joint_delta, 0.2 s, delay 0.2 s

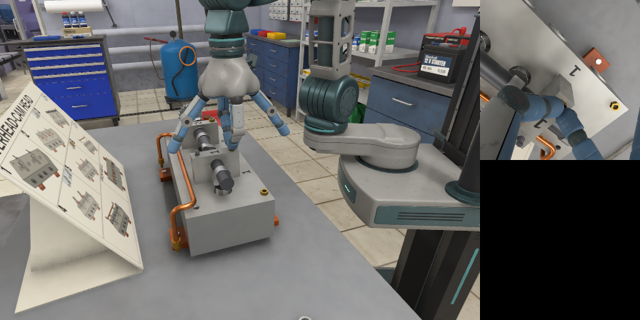R joints 6 -52 0 102 -1 78 -65, 449 213 176, 0 1 -100, -38 93 1, 0, tips 0 -8 154, 112 0 148, 0 7 154, -111 0 148. Torso joints 546. Base. Camera 386 738 413, 8 -88 -47, -100 -8 -3

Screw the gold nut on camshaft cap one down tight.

R485518492512504494638500t500525481i492500506m500463466r512500507 B500500500
